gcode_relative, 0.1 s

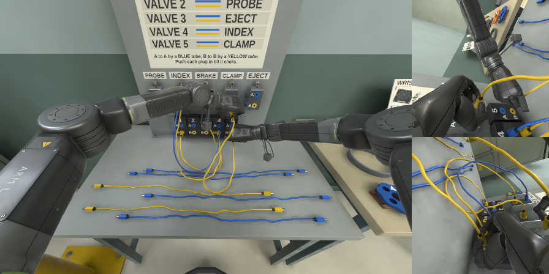R 651 -128 69, 60 17 -78, -2 98 20, 2, tips 18 35 105, 18 59 108, 7 45 62, -10 44 55, -22 42 50. L 643 -111 216, 57 -19 -80, 4 98 -21, 2, tips 19 -34 106, 18 -58 108, 7 -45 62, -11 -43 55, -22 -42 51. Base. Head 0 38. Camera 113 0 562, 75 0 -66, 0 -100 0

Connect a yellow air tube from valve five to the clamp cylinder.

T1 G91 G1 X8.0 Y-0.8 Z-4.2 A0.0 B0.0 C0.0 S0.0
T1 M100 (thumb) -0.2 1.8 -1.0
T1 M100 (index) -0.1 -2.0 -1.1
T2 G91 G1 X10.2 Y-0.9 Z-0.5 A0.0 B0.0 C0.0 S0.0
